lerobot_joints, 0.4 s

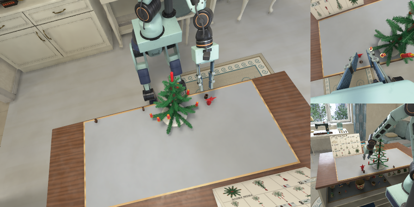R joints -46 10 -20 128 -37 19 62, 488 156 182, 51 -2 -86, -3 -100 1, 34. Torso joints 336. Camera 842 -82 849, -44 -1 -90, 23 97 -13
{"j1.pos": -46.3, "j2.pos": 10.4, "j3.pos": -20.4, "j4.pos": 128.1, "j5.pos": -37.1, "j6.pos": 18.7, "j7.pos": 61.6, "grip.pos": 24, "t1.pos": 335.6}

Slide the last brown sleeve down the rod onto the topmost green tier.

{"j1.pos": -68.1, "j2.pos": 24.8, "j3.pos": -36.6, "j4.pos": 132.3, "j5.pos": -48.4, "j6.pos": 7.3, "j7.pos": 89.6, "grip.pos": 24, "t1.pos": 335.9}
